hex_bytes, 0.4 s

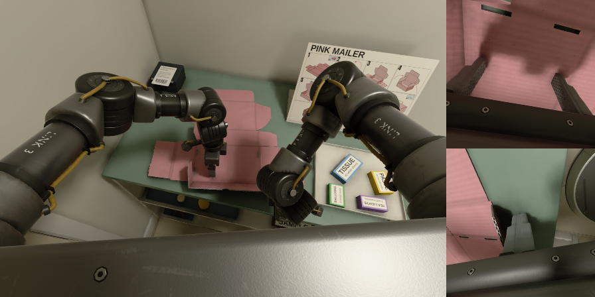R 177 705 211, 2 94 35, -5 35 -94, 0. L -34 714 356, 0 100 0, 5 0 100, 100. Base. Camera 728, 0 87 50, 100 0 0

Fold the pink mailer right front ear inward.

8416FE883800800800FFF800800800800800800171800800800
